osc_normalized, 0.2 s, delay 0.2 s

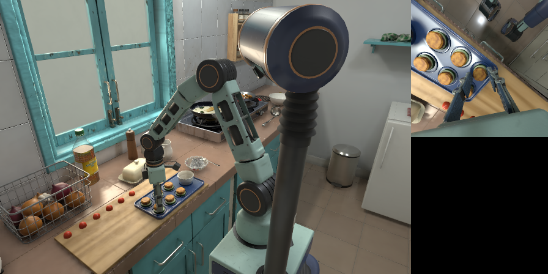R 444 19 57, -1 0 -100, -80 60 1, 43. Base. Camera -209 618 750, 52 -74 -42, -82 -58 0

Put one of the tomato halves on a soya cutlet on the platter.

[0.100, -0.008, 0.101, 0.000, 0.000, 0.000, 0.43, 0.000, 0.000, 0.000]
